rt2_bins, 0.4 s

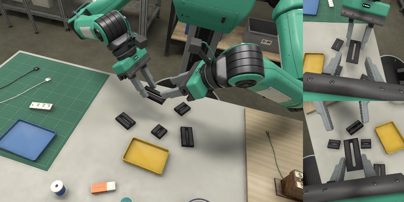R 580 -76 912, 11 63 -77, 99 -16 1, 37. L 593 -6 963, -9 -71 -70, -99 12 1, 56. Camera 1002 70 1364, -63 -20 -75, -37 93 7

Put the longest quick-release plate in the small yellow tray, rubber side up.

0 128 128 128 128 128 128 200 128 123 122 128 127 123 125
